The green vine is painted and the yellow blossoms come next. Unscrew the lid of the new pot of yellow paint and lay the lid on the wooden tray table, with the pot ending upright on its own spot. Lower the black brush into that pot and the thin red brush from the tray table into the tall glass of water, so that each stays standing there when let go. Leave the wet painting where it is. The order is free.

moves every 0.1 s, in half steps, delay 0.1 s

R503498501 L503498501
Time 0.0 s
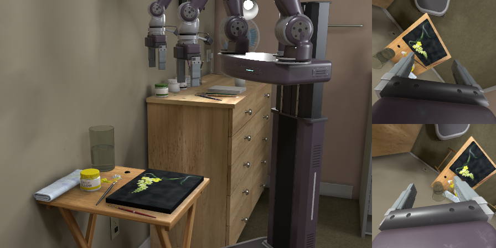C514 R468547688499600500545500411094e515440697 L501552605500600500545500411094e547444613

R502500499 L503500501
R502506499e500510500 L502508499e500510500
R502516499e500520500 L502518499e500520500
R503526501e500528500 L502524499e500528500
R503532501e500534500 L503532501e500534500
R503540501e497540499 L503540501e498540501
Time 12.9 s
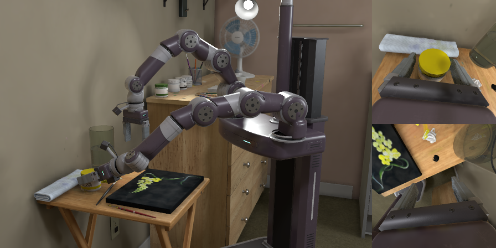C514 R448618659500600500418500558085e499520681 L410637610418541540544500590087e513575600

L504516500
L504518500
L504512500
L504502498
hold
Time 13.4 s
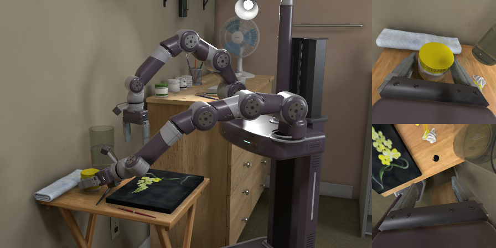C514 R448618659500600500418500558085e499520681 L411641609418540540544500590087e514578600

hold
L503498501498500501460
L503498501498500501460
L503498501500500500460
L503498501500500500490
L503498501500500500490
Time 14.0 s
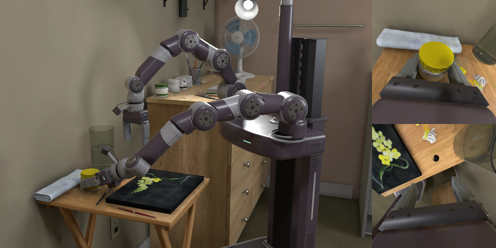C514 R448618659500600500418500558085e499520681 L411641609418541540544501590069e514578600

L503498501500500500490
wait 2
L503496501
L503490501
L503484501
L502478499
L502478499
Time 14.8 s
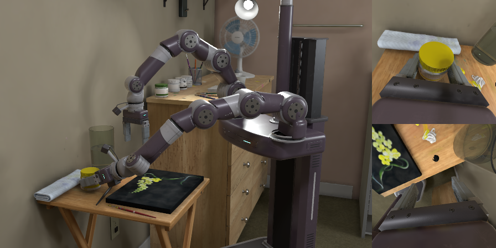C514 R448618659500600500418500558085e499520681 L411639609418541540544501590069e513576600

hold
L503492501
hold
hold
R503498501 L513496512
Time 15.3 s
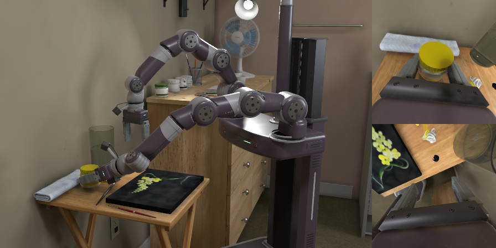C514 R448618659500600500418500558085e499520681 L411637609418541540544501590069e514574600

R504498500 L525494528
L539492547500498500500
L551494562500496500500
L557496570
R503498501 L559498573500498500500
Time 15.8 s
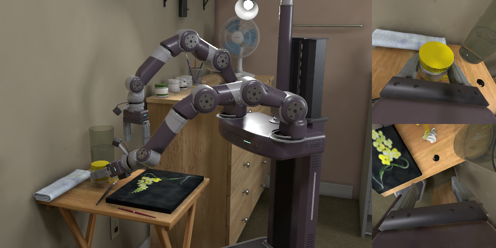C514 R448618659500600500418500558085e499520681 L421636622417541538542501591069e516562608

L559498573
R502498499e497504499 L558496572502498499500e508466543
R499498494e496508496 L555496566e508470543
R495502485e491512491 L547498559e510480538
R484508463e480524479 L534498541501500502500e507490528
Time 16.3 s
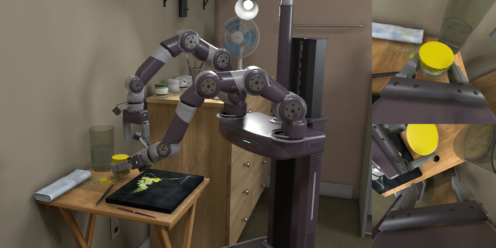C514 R448619657500600500418500557085e499521680 L436636640416541536540501592069e519553619

R472512445e475536468 L518498522
R470514439e474542466 L506498508
R473512446e479538470 L504498503500500500500
R484506463e486526480
R493502481499502503500e493514490
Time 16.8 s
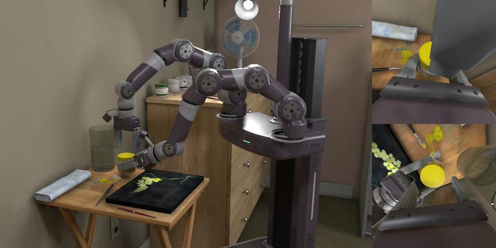C514 R440622644500600500418500558085e493530673 L438636643416540536540501592069e520552621

Re496506497
R501498497
hold
hold
R504506500
R505516502
